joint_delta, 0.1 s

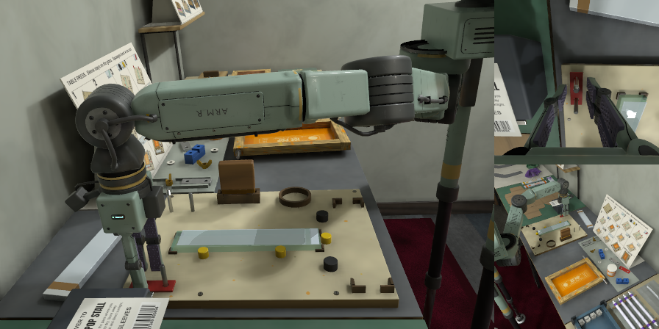R joints -66 107 101 58 70 90 8, 750 390 52, 0 0 -100, 1 -100 0, 34. Torso joints 586. Base. Camera 529 888 454, 9 -90 -42, -99 -7 -7

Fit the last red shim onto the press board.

R514527487463487539516500
